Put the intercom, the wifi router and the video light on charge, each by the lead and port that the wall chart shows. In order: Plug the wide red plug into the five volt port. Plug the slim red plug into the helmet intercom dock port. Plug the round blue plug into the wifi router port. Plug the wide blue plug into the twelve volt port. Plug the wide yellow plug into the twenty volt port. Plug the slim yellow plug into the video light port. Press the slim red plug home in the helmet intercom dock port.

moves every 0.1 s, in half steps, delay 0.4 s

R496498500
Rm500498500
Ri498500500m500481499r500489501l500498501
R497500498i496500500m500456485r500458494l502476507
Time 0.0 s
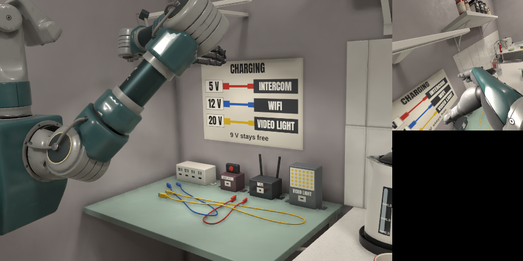C510 R505498533551543575586476455096t515488623i521606624m504606625r487607622l472604602e498483438

Ri495500500m502446462r502437467l506446496
Rm502461457r503451448l507440468
Ri498500500m502484471l504464455
Rl501491466
Rm500499494l500501487
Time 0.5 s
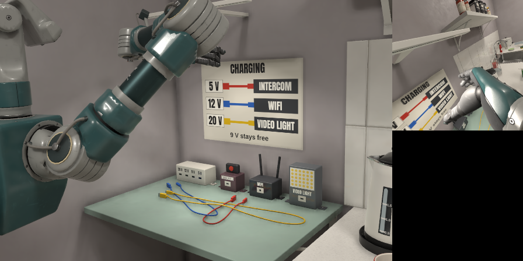C510 R505498533551543575586476455085t515488623i518605624m504570616r487574619l473587608e498483438

Rm500500495r500501495l501500495
R496500500l501500497
R496506502498498503500
R494518506495496509500
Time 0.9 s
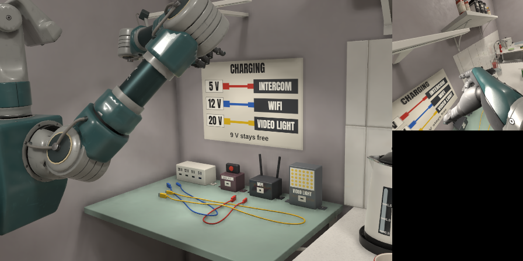C510 R505498533551543575586476455072t515488623i515605624m506543579r490539571l478538564e498483438

R492532509492494514500
R489546515489490519500
R484558519485488526500
R480570518484486532500
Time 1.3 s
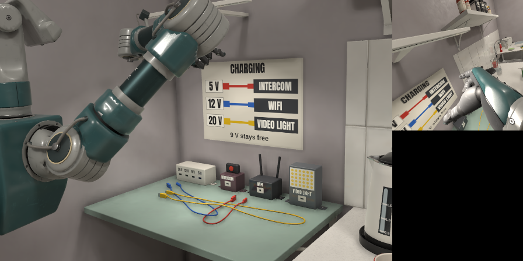C510 R505499533549544575587477456072t515488623i515606624m506544574r490540566l479539560e498483438

R472580521482482538500
R464588518481478544500
R453592517481476552500
R441594514482476559500
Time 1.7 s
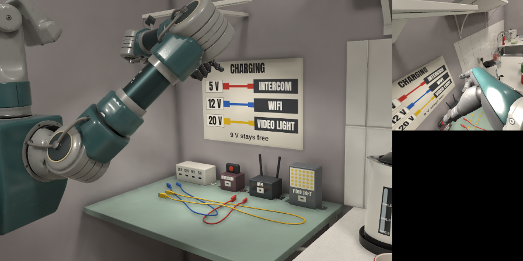C510 R503510536537557574592487464072t515488623i515606624m506544574r490540566l479539560e501486440

R430592512481474563500
R419584508483474569500
R410570503487474574500
R405552500490476580500
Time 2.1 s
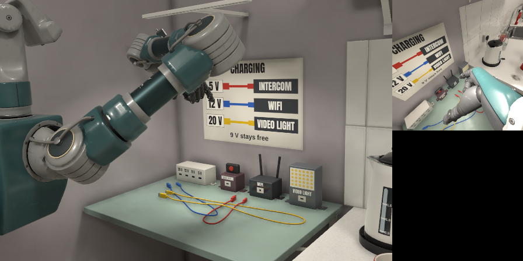C510 R494529540505573569596514478072t515488623i515606624m506544574r490540566l479539560e506492442

R406534498494478585500
R410512498500484588500
R420488502505490591500
R437466505507496595500
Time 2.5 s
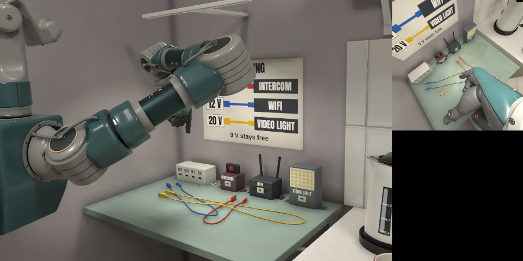C510 R476545541458570558582557490072t515488623i515606624m506544574r490540566l479539560e512503445

R459448511509502596500
R484434519512512595500
R505422526513520596500
R519416534512530598500
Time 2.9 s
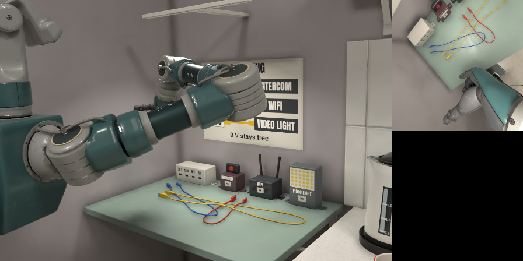C510 R458545542421531552535594497072t515488623i515606624m506544574r490540566l479539560e518516444

R525418540508536597500
R530428543500538595500
R541446540492538593500
R558468539485540589500
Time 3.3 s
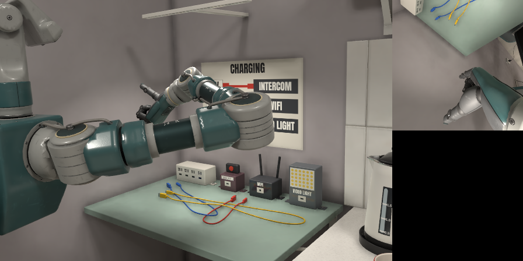C510 R456529546425473560470595505072t515488623i515606624m506544574r490540566l479539560e522530439

R573494534478542585500
R582522527472542583500
R582548518465540579500
R578572509461538574500e491564483
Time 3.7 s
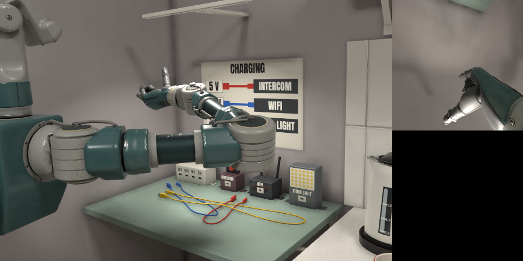C510 R466514555473440575421559519072t515488623i515606624m506544574r490540566l479539560e523541439

R572588500456536567500e491562481
R559606490454534563500e489560480
R547612479452530558500e488546481
R533614468452526551500e488542477
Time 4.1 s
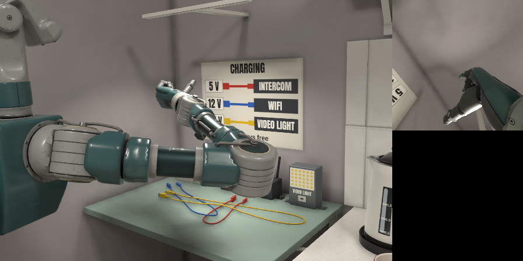C510 R485521561527458586408516537072t515488623i515606624m506544574r490540566l479539560e522554437

R521614461452522546500e488538477
R508608454452518542500e487534479
R500600449454516538500e488530477
R495590446456512532500e488526477
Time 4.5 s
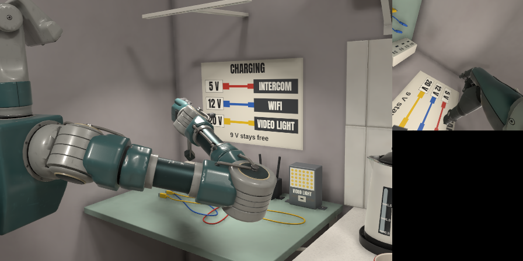C510 R498544558556504583417492556072t515488623i515606624m506544574r490540566l479539560e520564434

R490580446460510528500e489522480
R486568448465508524500e490516482
R484558451469508521500e491516483
R486546457472506516500e492512486
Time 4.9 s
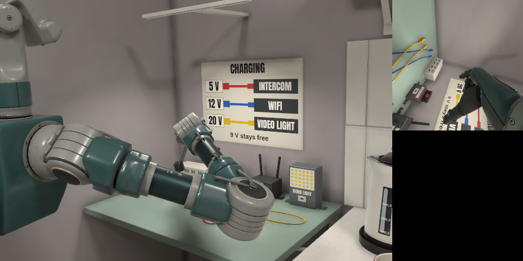C510 R500567548558545568428490568072t515488623i515606624m506544574r490540566l479539560e517572429

R486536464479504513500e494510487
R488526472483502509500e495506488
R491518481489500507500e498504492
R494508490494500503500e499502495
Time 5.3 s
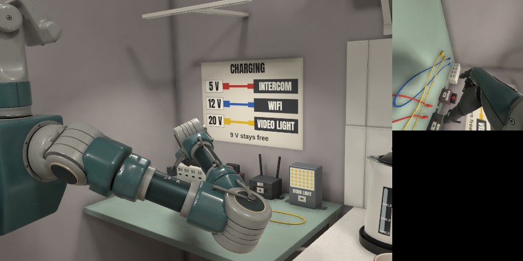C510 R498581537552568551433496574072t515488623i515606624m506544574r490540566l479539560e515576425

hold
hold
hold
hold
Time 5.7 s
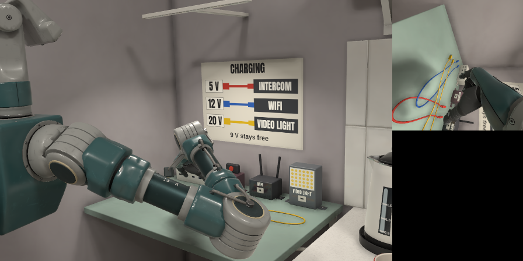C510 R496587532548577543433499575072t515488623i515606624m506544574r490540566l479539560e514578423

hold
R496496500
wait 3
R496500500
hold
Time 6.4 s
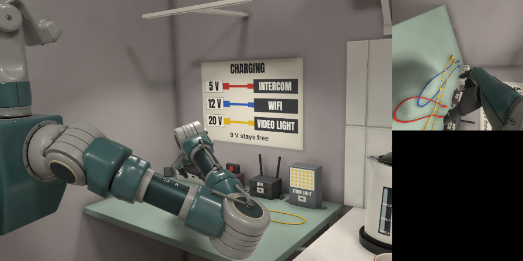C510 R496587532548577543434500575072t515488623i515606624m506544574r490540566l479539560e514578423

Re498492492
R497500498e497486489
Re496480486
Re495480485
Re494476487
R497500501e492474486
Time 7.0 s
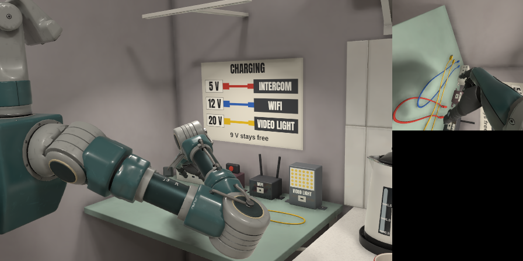C510 R496587532548577543434500575072t515488623i515606624m506544574r490540566l479539560e514578424

Re493472484
Re490470485
Re490468485
Re490466485
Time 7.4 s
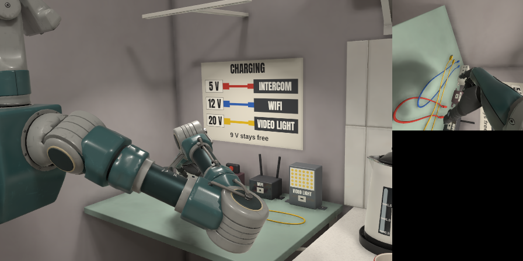C510 R496587532548577543434500575072t515488623i515606624m506544574r490540566l479539560e513574422

Re490466485
Re489466487
R497500498e489466487
Re490468489
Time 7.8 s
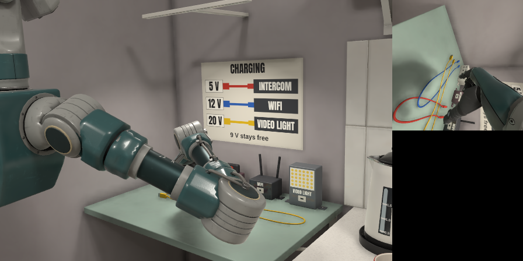C510 R496587532548577543434500575072t515488623i515606624m506544574r490540566l479539560e511568419

Re490470489
Re489470491
Re491472492
Re491476495
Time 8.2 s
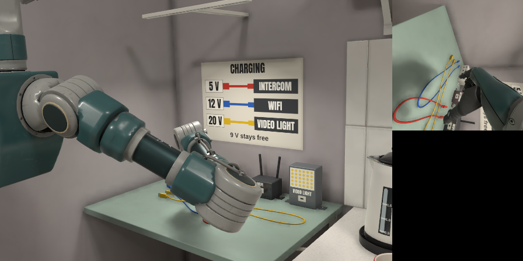C510 R496587532548577543433500575072t515488623i515606624m506544574r490540566l479539560e509562417

Re493480496
Re495482497
R497498498e498484496
Re499488497
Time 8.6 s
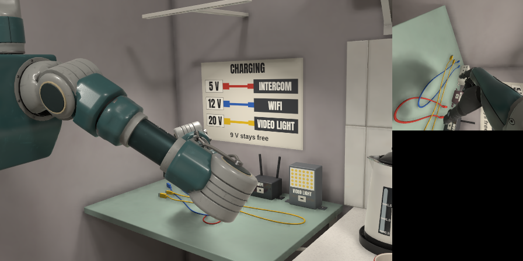C510 R496587532548577543433500575072t515488623i515606624m506544574r490540566l479539560e507556416

hold
hold
hold
R497496501 B501498502
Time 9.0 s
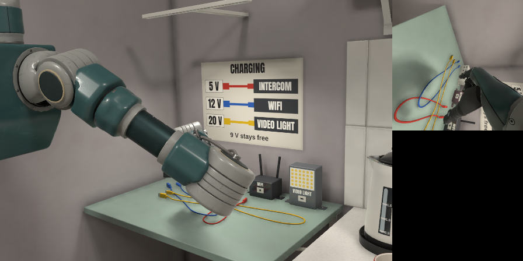C510 R496587532548577543433500575072t515488623i515606624m506544574r490540566l479539560e505553415

B504490510
B509479523
B513468534
B516463539
B515465537
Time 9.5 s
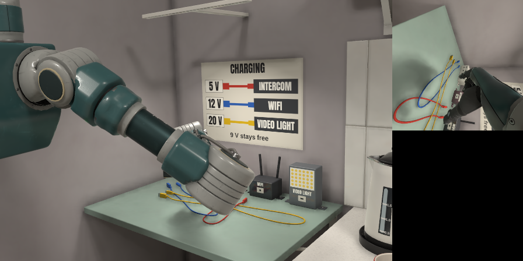C510 R496587532548577543433500574072t515488623i515606624m506544574r490540566l479539560e505553415

B511474528
B505487514
hold
hold
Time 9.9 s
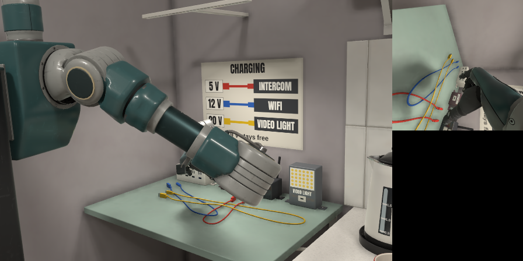C510 R501587540543577547427500568072t515488623i515606624m506544574r490540566l479539560e519552423

hold
R503502499500502500500
hold
hold
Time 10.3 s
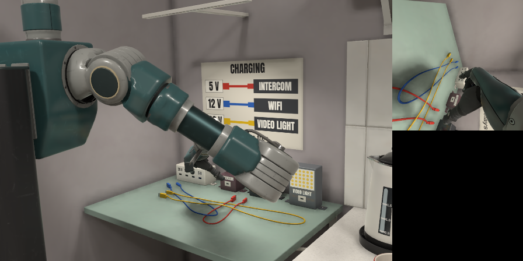C510 R502587543542577549424500565072t515488623i515606624m506544574r490540566l479539560e527553429

hold
hold
R518516508501494498500t500504501i500496501
R542534520503488499500t500510502i500491502
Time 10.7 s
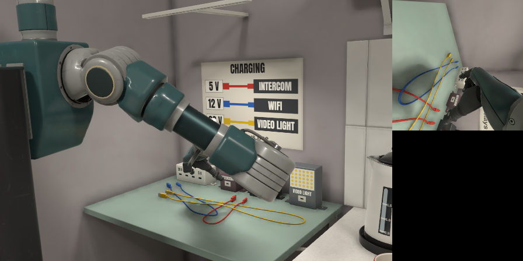C510 R502587543542577548425500566072t515488623i515606624m506544574r490540566l479539560e527553429

R562548529505484499500t500512501i500488501
R566550530505482499500t500512500i500487500
R561546526505484499500t500510500i500489500
R553538524505486499500t500511500i500488500
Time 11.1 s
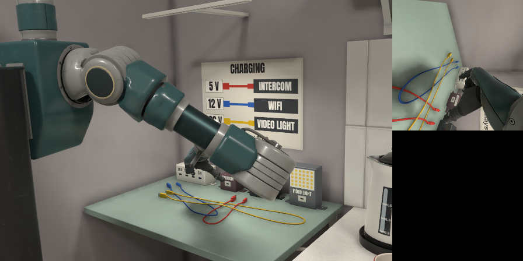C510 R505589544541576550423500564068t515490624i515602625m506544574r490540566l479539560e527553429

R538530518503488499500t500512500i500488500
R527524513503492499500t500511500i500488500
R512512507503496499500t500510500i500489500
Rt500509500i500495500
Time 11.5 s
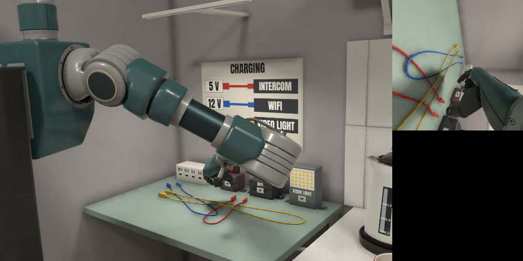C510 R518599551535575556416498555044t515506625i515586625m506544574r490540566l479539560e531548432

Rt500498500
R497498498t501507498i501490498m500500499r500500499l500501499
Rt500502500i500498500m500500501r500501500
Rt500505499i500496499m500500501
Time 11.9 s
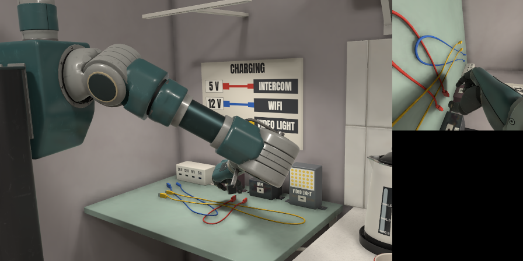C510 R523603553533573559414497551023t515519625i515571626m506543574r490540566l479539560e530548436

R503502499501498505500t499500501i499501501r500500501l500500501
R514508499504498516500t499504500i499497500
R523512500506498525500t500504500
R523514500508500526500t500505500i500495500
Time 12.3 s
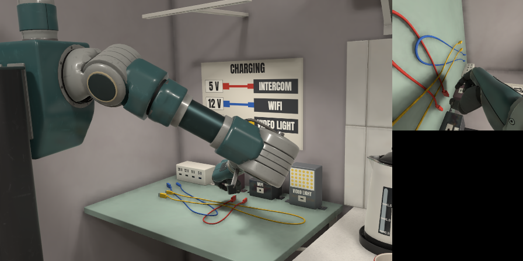C510 R523603553533573559414498551016t516524624i516567625m506543574r490540566l479540559e530548435

R516514500508500521500t500504500
R507518500t500504500
R501516498502500504500t500507498i501493498m500500499r500500499l500500499
Rt502516495i503484494m500500497r500500497l500500497
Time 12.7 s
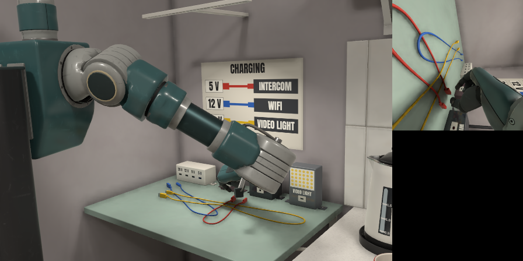C510 R527605554523575562414486549011t515528624i515564625m506543574r490540567l479539560e529551435

Rt500501500i500499500m500501500r500500499l500499500
Rt500502500i500498500m500500499r500500499l500500499
Rt500501500i500499500m500500497r500500497l501500497
Rt500495502i499506502m500500501r500500501l500500501
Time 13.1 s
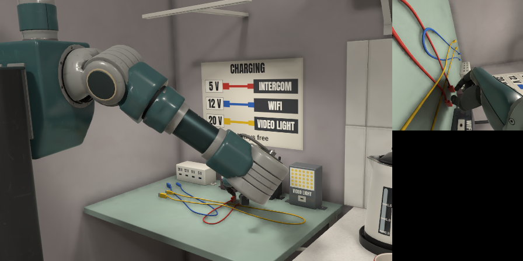C510 R528608554517574565415478549001t515535623i516557624m506543574r490540566l479539559e525557436

Rl500500502
R498500499m500500502l500500502
Rm500500501l500500501
R497502501
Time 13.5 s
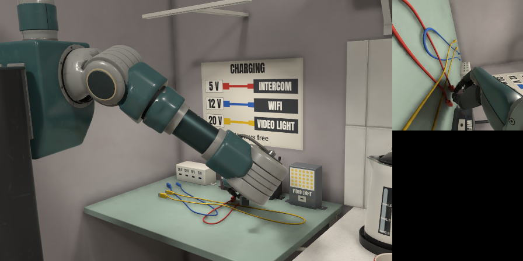C510 R528608554518574565415478549000t516539623i517553623m506544571r490540563l479539557e525557436

hold
hold
R497498498
hold
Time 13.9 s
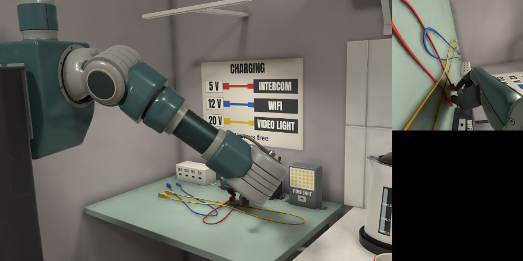C510 R528608554518574565415478549004t515533625i516560626m506544574r490540566l478539559e524557436

hold
hold
hold
R498500499
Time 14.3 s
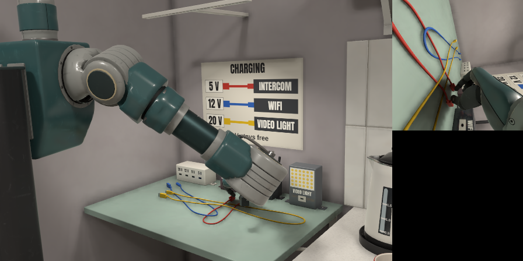C510 R528609554518574565415478549005t515533625i516560626m506544575r490540566l478539560e524557436

R497502498
R497502498
R497502498
hold
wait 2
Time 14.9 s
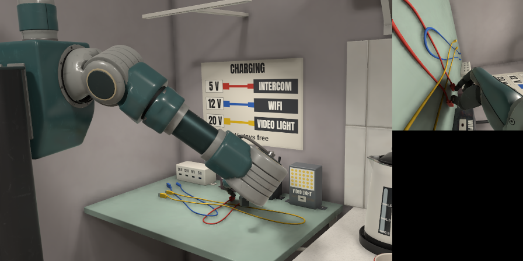C510 R528609554518574565415478549004t515533625i516560626m506544575r490540566l478539560e524557436

hold
R497500501
hold
R498502499
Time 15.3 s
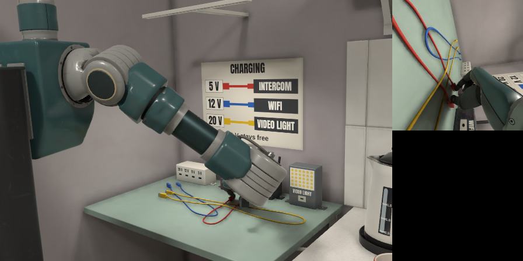C510 R528609554518574565415478549004t515533625i516560626m506544575r490540566l478539560e524558436

hold
R497500498
hold
hold
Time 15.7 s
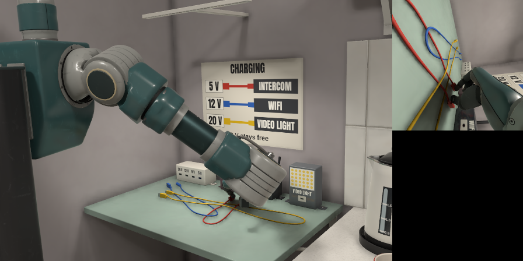C510 R528610554518574564415478549004t515533625i516560626m506544575r490540566l478539560e524558437

hold
R498500499
hold
R497502498
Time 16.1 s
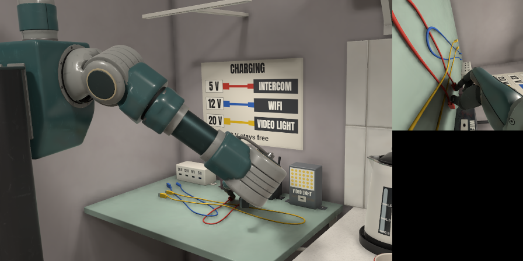C510 R528610554518574564415478549004t515533625i516560626m506544575r490540566l478539560e524558437

hold
hold
hold
Rt500501500i500499500
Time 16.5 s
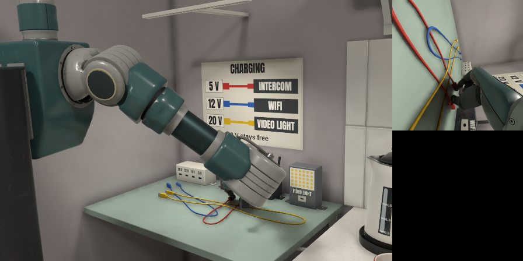C510 R528610554518574565415478549004t515533625i516560626m506544575r490540566l478539560e524558437

Rt500495500i499505500
Rt501490499i500509500
Rt501488499
Rt502489500
R498500499t502492500i499501500
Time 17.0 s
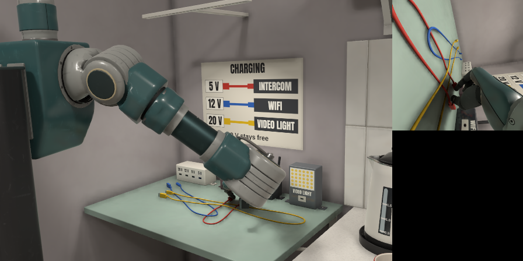C510 R528611554518574565415478549004t514533625i516560626m506544575r490540566l478539560e524558436

hold
Rt503495501
hold
Rt503497502
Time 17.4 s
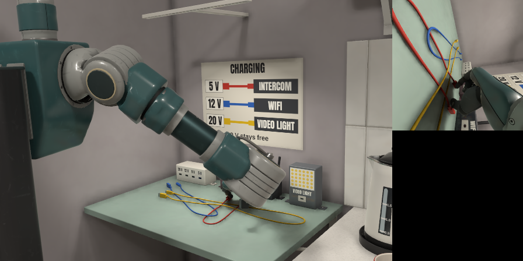C510 R528610554518574565415478549017t514524623i516569626m506544575r490540566l478539560e524558437

hold
R498490496t503497502
R497472494t504497501
R496458491t503499501
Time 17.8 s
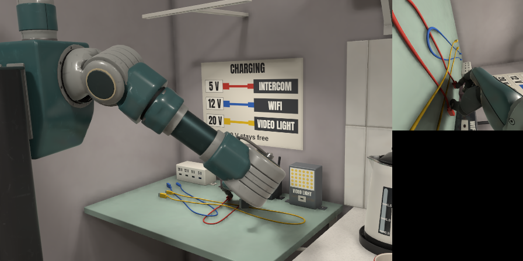C510 R528610554518574565415478549018t514523623i515569626m506544575r490540566l478539560e524558437

R494454487t499503500
R494468490t498504499
R496484495t498503499
hold
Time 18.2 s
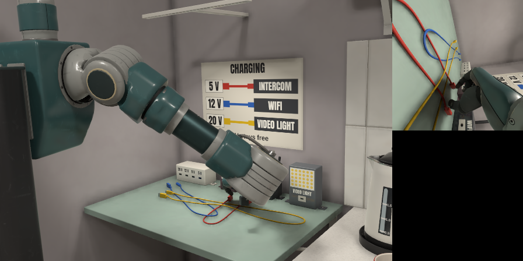C510 R528607553518574564416478549021t517520625i515569626m506544575r490540566l478539560e525557436

hold
hold
R494510510500488500500t499503500i500496500
R491522523499480502500t500505500i501494500
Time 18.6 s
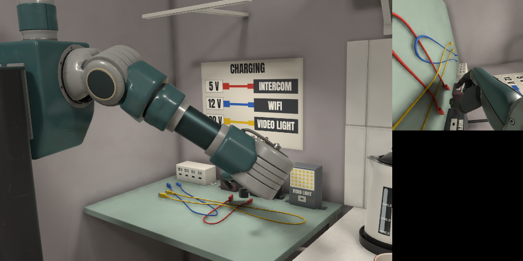C510 R528602552518574564416478549017t516524624i515569626m506544575r490540566l478539560e527553433

R491528523501480503500i501494500
R493524512t500505500i500496500
R495514501500496500500t499500500
R497504498t500505499i501493498m500500499r500500499l501500499
